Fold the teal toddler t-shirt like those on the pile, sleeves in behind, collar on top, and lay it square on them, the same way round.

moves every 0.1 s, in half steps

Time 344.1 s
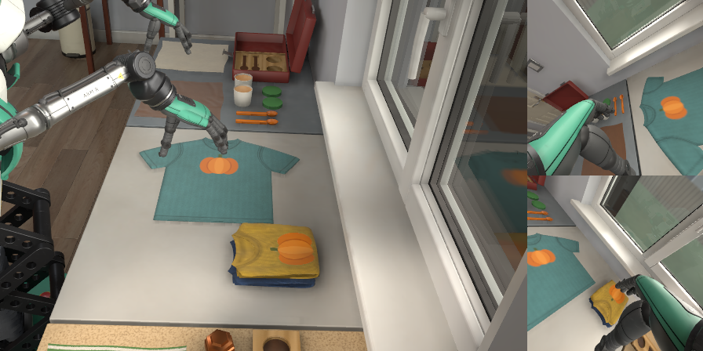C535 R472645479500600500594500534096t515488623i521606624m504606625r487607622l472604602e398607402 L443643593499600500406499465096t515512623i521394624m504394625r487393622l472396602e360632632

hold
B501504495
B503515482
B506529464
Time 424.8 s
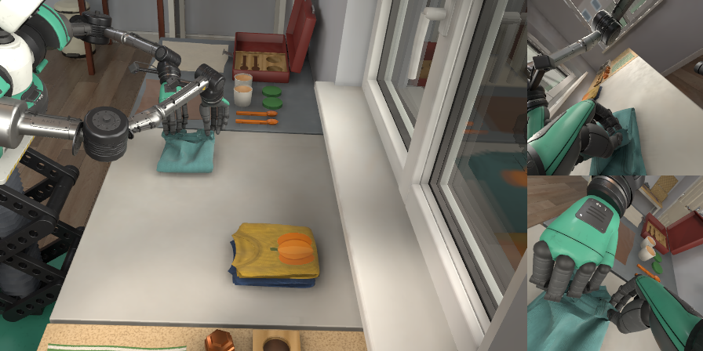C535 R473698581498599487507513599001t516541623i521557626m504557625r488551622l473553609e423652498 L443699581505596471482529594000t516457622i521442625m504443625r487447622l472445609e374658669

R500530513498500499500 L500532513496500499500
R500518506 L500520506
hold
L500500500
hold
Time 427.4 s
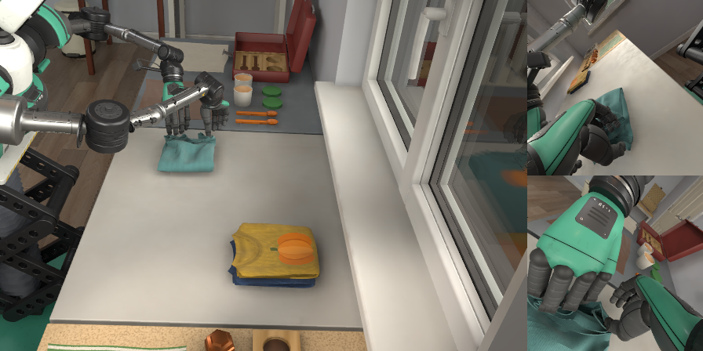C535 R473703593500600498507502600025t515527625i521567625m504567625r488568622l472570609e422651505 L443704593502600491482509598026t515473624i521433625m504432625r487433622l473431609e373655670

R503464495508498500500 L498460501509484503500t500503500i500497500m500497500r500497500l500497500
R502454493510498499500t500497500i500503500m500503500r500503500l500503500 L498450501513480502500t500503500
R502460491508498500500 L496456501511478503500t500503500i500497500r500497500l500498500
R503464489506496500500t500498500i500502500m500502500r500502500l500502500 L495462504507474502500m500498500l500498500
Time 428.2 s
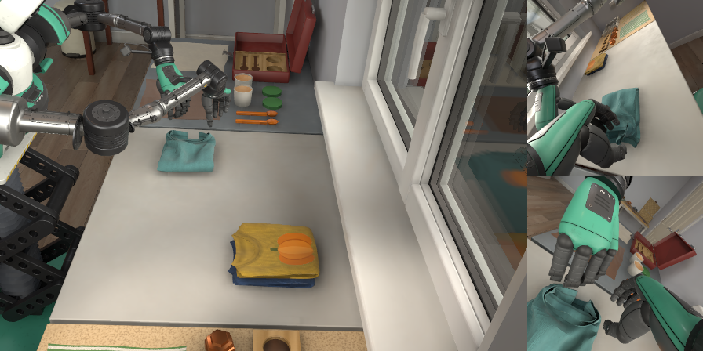C535 R474690588501600505503495600035t515522624i521572625m504572626r488573622l472575609e424648497 L441690595500600500449500586036t515478624i521428625m504428625r487427622l473425610e369648673

R510476455501494502500t500498500i500502500m500502500r500502500l500502500 L489476505500466500500t500503500i500498500m500498500r500498500l500498500
R510480449501494502500t500498500 L489480505498468501500
R510482449500496500500e502490464 L489482505498470501500
R506488465500498500500 L493488504500480500500
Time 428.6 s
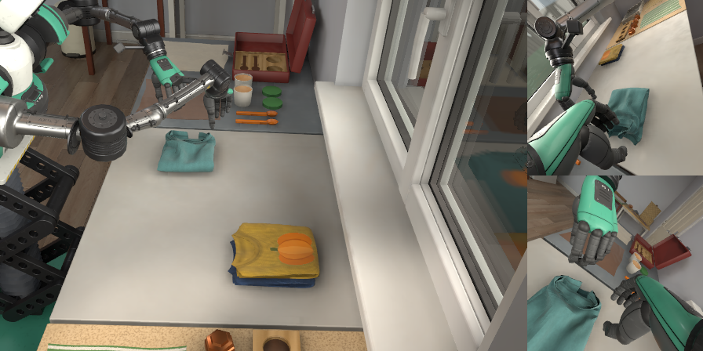C535 R476686578500600505499495600039t514520624i521574625m504574626r488575622l472576609e424647490 L439686596500600499431500573040t514481624i521426625m503426625r487425622l473423610e364644674

hold
hold
L500500500500500500500
L500500500
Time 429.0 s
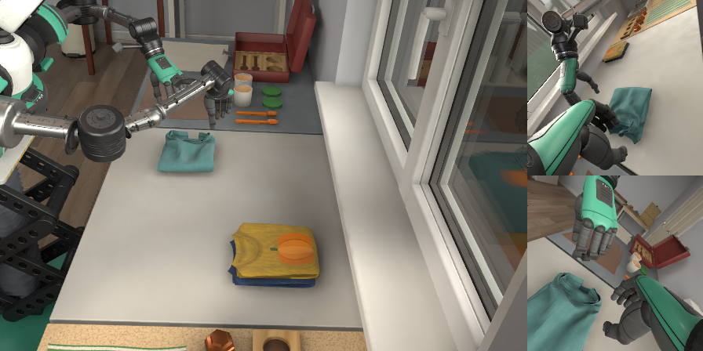C535 R477685577500600505499495600039t514520624i521574625m504574626r488575622l472576609e424646489 L439685596500600500428500570040t514481624i521426625m503426625r487425622l473423610e364643674

hold
hold
hold
R501500496 L501500498 B500500502
R503500489500502500500 L504500493500502500500 B500500504
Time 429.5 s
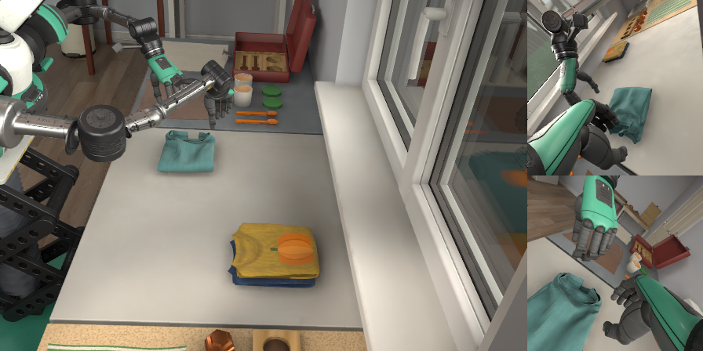C535 R477685577500600505499495600039t514520624i521574625m504574626r488575622l472576609e424646489 L439685596500600500428500570040t514481624i521426625m503426625r487425622l473423610e364644674

R505500482 L506498486500504500500 B500500508
R505500475500504500500 L507498481500506500500 B500500511
R506500471500506500500 L510498478500506500500 B500500515
R506500465500508500500 L512500476500506500500 B500500517
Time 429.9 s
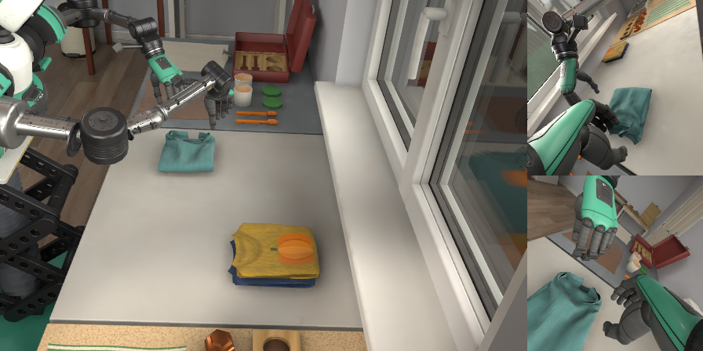C535 R477685576500600506499494600039t514520624i521574625m504574626r488575622l472576609e425647488 L439685596500600500429500570040t514481624i521426625m503426625r487425622l473423610e364646674

R507500460500508500500 L512500471500508500500 B500500520
R508500456500508500500 L513500467500510500500 B500500522
R509498453500510500500 L516500464500510500500 B500500524
R510498451498510501500 L516500464500508500500 B500500524
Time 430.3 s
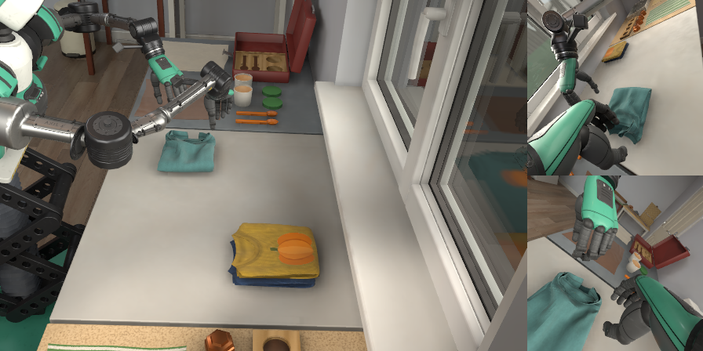C535 R477685576500600506499494600039t514520624i521574625m504574626r488575622l472576609e428648485 L439685596500600500429500570040t514481624i521426625m503426625r487425622l473423610e365651673

R510498451498510501500e496494457 L516498464500508500500 B500500524
R508500452500508500500e495494456 L514498464500510500500e540510486 B500500524
R509500453500510500500 L514500464500510500500 B500500524
R508500456500508500500 L515498466499508498500 B500500523
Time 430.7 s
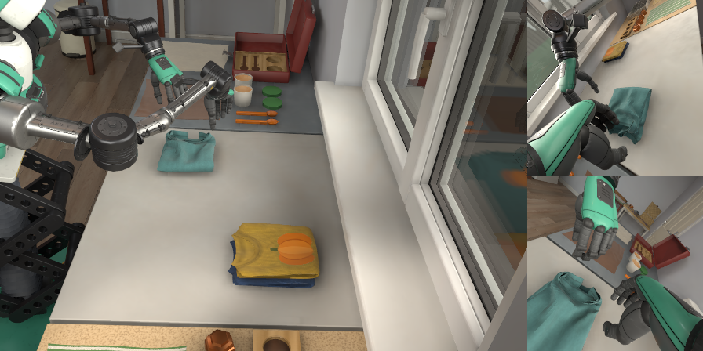C535 R477685576500600505499495600039t514520624i521574625m504574626r488575622l472576609e431647483 L439685596499600500429500570040t514481624i521426625m503426625r487425622l473423610e365653672

R509498460500508500500 L514498469499508498500 B500500521
R508498464501506502500 L511498474500508500500 B500500518
R505500469501506502500 L510500478500506500500 B500500515
R503500476500504500500 L507500481500504500500 B500500513
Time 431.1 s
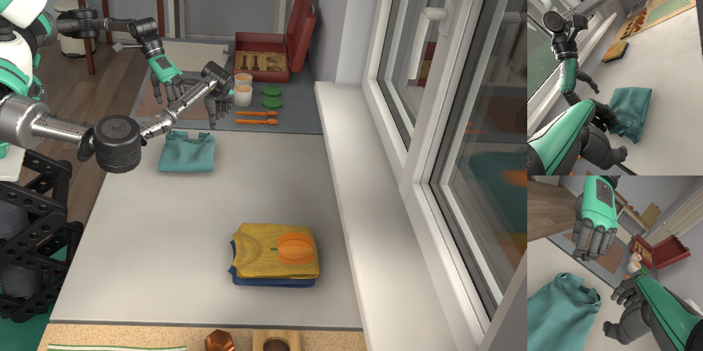C535 R477685577500600506499494600039t514520624i521574625m504574626r488575622l472576609e433648482 L439685596500600500428500570040t514481624i521426625m503426625r487425622l473423610e364655671

R504500480500504500500 L506500486 B500500510
R503498489 L504500493500502500500 B500500506
R500500494498502501500 L501500498
hold
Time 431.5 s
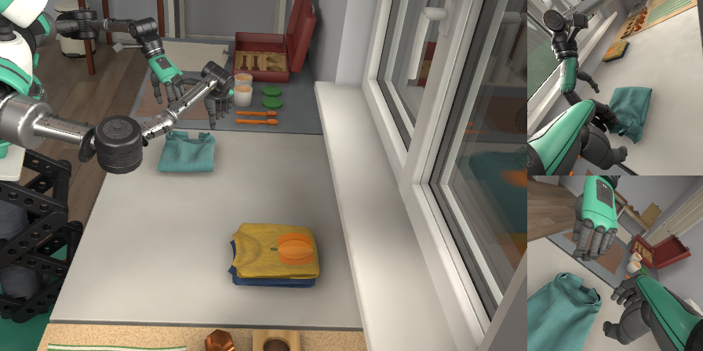C535 R477685577500600505499495600039t514520624i521574625m504574626r488575622l472576609e434648482 L439685596500600500428500570040t514481624i521426625m503426625r487425622l473423610e364656671

hold
L500500500500498500500
R502500501499498502500m500501500 L500498500498486501500
R505500503499496504500t501499500i500501500r500501500l500501500 L499498498496470501500m501499500r500499500
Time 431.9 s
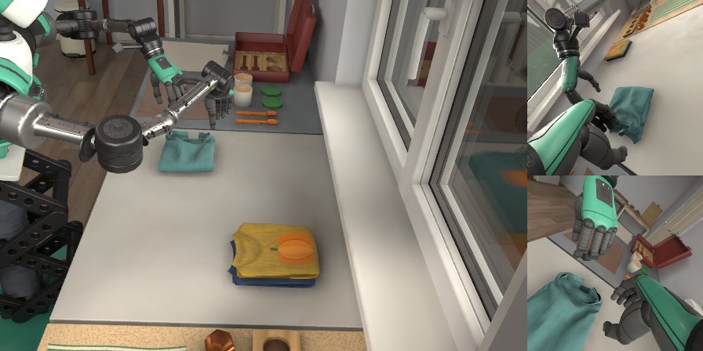C535 R477685577499600504498496600040t514520624i521574625m504574626r488575622l472577609e434648482 L439685596499600499424500565040t514481624i521426625m504426625r487425622l473423610e364656671

R507498504497496505500 L499498498494462502500
R507498504497496505500 L501500498494460502500i500499500m500499500l500499500
R506500505497496505500 L501500498494460502500
R506500505497496505500t500499500l500501500 L501498496496462501500t501501500
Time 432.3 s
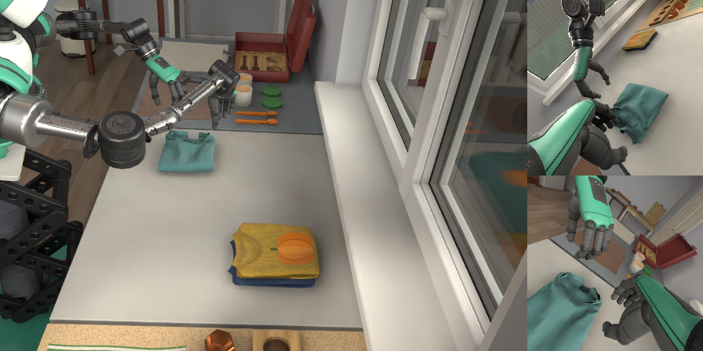C535 R478685577495600503495497600041t515519624i521575625m504575626r488576622l472577609e435648486 L439685596499600495409501542041t514481624i521425625m504425625r487425622l473422610e363656671

R504500505497496505500 L501498496496462501500
R506500505497496505500i500501500m500501500 L501498496496462501500m500499500r501499500
R503502503497494505500 L501500496494460502500
R503500503497494505500t500499500r500501500 L501500496494460502500t500501500i500499500r500499500l500499500
